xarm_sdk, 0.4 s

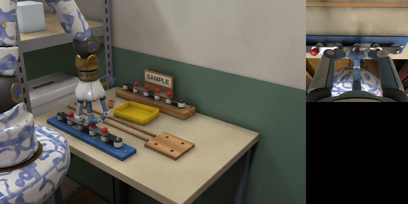R 339 12 59, 1 1 -100, -50 -87 -1, 0, tips 0 -7 131, 5 4 131, -7 3 131. Base. Camera -257 -718 536, 71 58 -40, 63 -77 0
arm.set_servo_cartesian([338.5, 11.6, 59.5, -179.2, -0.4, -29.9])
arm.set_gripper_position(0)
arm.move_thumb(0.0, -7.1, 130.8)
arm.move_index(5.0, 4.0, 131.1)
arm.move_middle(-6.6, 2.9, 130.8)
base.move(0.0, 0.0, 0.0)

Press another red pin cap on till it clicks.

arm.set_servo_cartesian([338.6, 11.3, 43.9, -179.5, -0.1, -29.9])
arm.set_gripper_position(27)
arm.move_thumb(0.0, 7.8, 119.6)
arm.move_index(-14.8, -7.9, 112.0)
arm.move_middle(14.2, -6.9, 112.6)
